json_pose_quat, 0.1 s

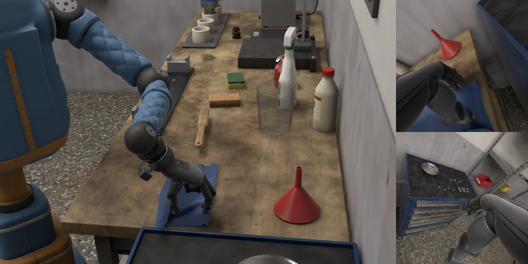R 431 -100 401, 0 0 -100, 100 0 0, 96, tips 17 -13 122, 29 106 123, 6 107 125, -18 107 121. L 581 290 37, -1 -1 -100, -47 -88 1, 52, tips 17 -12 124, 27 -81 125, 6 -81 125, -13 -40 67. Camera 1445 -249 781, -74 49 -47, 57 82 -5
{"right": {"position": [0.431, -0.100, 0.401], "rotation": [0.000, -0.707, -0.707, -0.002], "gripper": 0.096, "thumb": [0.017, -0.013, 0.122], "index": [0.029, 0.106, 0.123], "middle": [0.006, 0.107, 0.125], "ring": [-0.018, 0.107, 0.121]}, "left": {"position": [0.581, 0.290, 0.037], "rotation": [0.004, 0.971, -0.240, -0.004], "gripper": 0.052, "thumb": [0.017, -0.012, 0.124], "index": [0.027, -0.081, 0.125], "middle": [0.006, -0.081, 0.125], "ring": [-0.013, -0.040, 0.067]}}

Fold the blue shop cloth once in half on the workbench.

{"right": {"position": [0.431, -0.100, 0.400]}, "left": {"position": [0.581, 0.291, 0.032], "gripper": 0.053}}
